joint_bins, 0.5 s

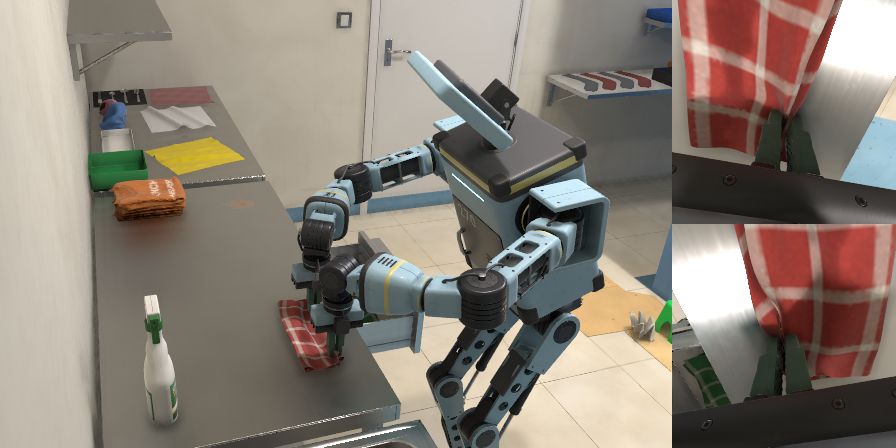R joints 100 1 -83 62 75 -90 -31, 561 25 916, 3 0 -100, 100 2 3, 6. L joints 105 35 -91 84 -95 84 -41, 564 208 916, 2 0 -100, -100 0 -2, 7. Torso joints 451. Base. Camera 977 1371 1887, -29 -84 -46, -95 31 3

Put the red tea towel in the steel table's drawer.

133 136 131 153 126 120 145 1 135 139 130 153 123 131 142 3 128 128 128 128
